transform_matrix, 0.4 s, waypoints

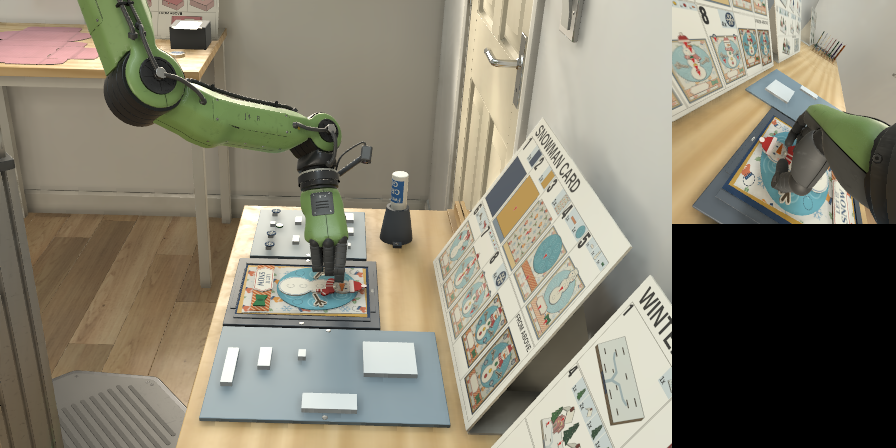R 288 -520 23, 8 -7 -99, -59 -81 1, 12, tips 17 28 106, 17 66 107, 6 43 74, -10 40 66. Base. Camera -396 -1329 645, 57 69 -45, 77 -63 2
matrix: 0.802 -0.592 0.082 0.288 -0.588 -0.806 -0.074 -0.520 0.110 0.011 -0.994 0.023; gripper: 0.012; thumb: 0.017 0.028 0.106; index: 0.017 0.066 0.107; middle: 0.006 0.043 0.074; ring: -0.010 0.040 0.066
base: 0.000 0.000 0.000

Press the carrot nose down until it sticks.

matrix: 0.818 -0.564 0.116 0.291 -0.559 -0.826 -0.069 -0.515 0.135 -0.008 -0.991 0.025; gripper: 0.013; middle: 0.006 0.043 0.073
